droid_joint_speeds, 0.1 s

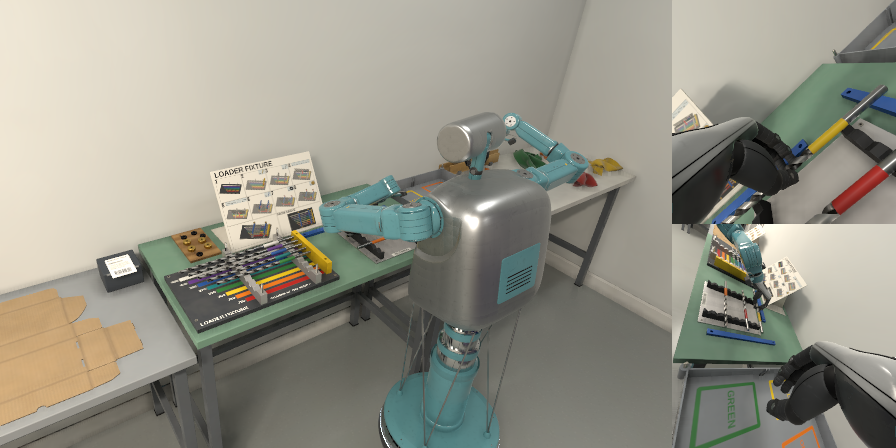R joints 108 95 -78 109 114 -78 -29, 399 -419 227, 1 0 -100, 71 71 1, 19, tips 15 30 125, 24 63 125, 7 64 126. L joints 79 19 -83 105 29 -90 82, 534 24 53, 11 0 -99, -99 -1 -11, 6, tips 15 -37 124, 24 -58 125, 6 -59 125. Torso joints 272. Base. Camera -728 1110 970, 69 -52 -50, -57 -82 5

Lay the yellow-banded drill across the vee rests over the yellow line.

[0.00, 0.01, -0.01, -0.02, 0.01, 0.00, -0.02, 0.81, 0.000, 0.000, 0.000, 0.000, 0.000, 0.000, 0.000, 0.000, 0.000, 0.00, 0.63, 0.19, 0.65, 0.11, -0.06, -0.09, 1.00, 0.000, 0.000, 0.000, 0.000, 0.000, 0.000, 0.000, 0.000, 0.000, 0.000, 0.000, 0.000, 0.00]
